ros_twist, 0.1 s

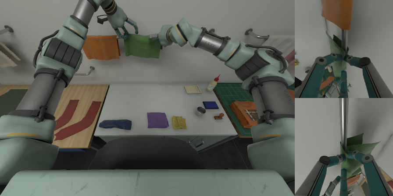R 741 -73 892, 88 27 -38, -47 48 -74, 31, tips 0 -1 143, 12 9 146, -47 27 147. L 750 115 906, 53 -26 -81, 79 50 35, 32, tips 0 7 145, 10 -7 145, -47 -27 147. Base. Head 0 52. Camera 104 0 1126, 62 0 -79, 0 -100 0

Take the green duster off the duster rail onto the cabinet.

right_twist: {linear: {x: -0.007, y: -0.002, z: 0.002}, angular: {x: 0.00, y: 0.00, z: 0.00}}
right_gripper: {position: 0.028}
right_thumb: {thumb_x: 0.000, thumb_y: 0.000, thumb_z: 0.000}
right_index: {index_x: 0.000, index_y: 0.000, index_z: 0.000}
right_middle: {middle_x: 0.000, middle_y: 0.000, middle_z: 0.000}
left_twist: {linear: {x: 0.001, y: 0.004, z: 0.001}, angular: {x: 0.00, y: 0.00, z: 0.00}}
left_gripper: {position: 0.018}
left_thumb: {thumb_x: 0.000, thumb_y: 0.000, thumb_z: 0.000}
left_index: {index_x: 0.000, index_y: 0.000, index_z: 0.000}
left_middle: {middle_x: 0.000, middle_y: 0.000, middle_z: 0.000}
cmd_vel: {linear: {x: 0.000, y: 0.000}, angular: {z: 0.00}}
head: {pan: 0.00, tilt: 0.00}
